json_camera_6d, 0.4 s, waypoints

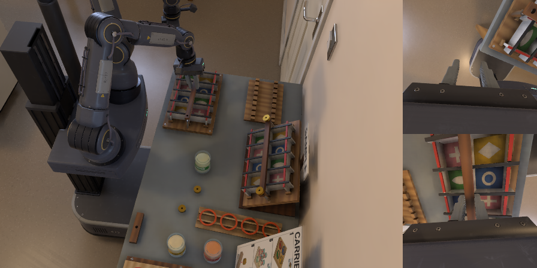R -30 -194 1503, 17 66 73, -97 -3 25, 17. L -117 -405 1601, -1 55 83, 15 83 -54, 40. Base. Camera 1245, 1 -55 -83
{"right": {"position": [-0.030, -0.194, 1.503], "rotation": [-0.185, 0.754, -0.631, -0.968, -0.027, 0.251], "gripper": 0.017}, "left": {"position": [-0.117, -0.405, 1.601], "rotation": [0.988, -0.118, 0.095, 0.151, 0.825, -0.544], "gripper": 0.040}, "base": [0.000, 0.000, 0.000]}

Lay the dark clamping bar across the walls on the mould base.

{"right": {"position": [-0.031, -0.185, 1.517], "rotation": [-0.186, 0.753, -0.632, -0.966, -0.021, 0.258], "gripper": 0.000}, "left": {"position": [-0.118, -0.404, 1.601], "rotation": [0.988, -0.118, 0.096, 0.151, 0.825, -0.544], "gripper": 0.040}, "base": [0.000, -0.001, -0.001]}
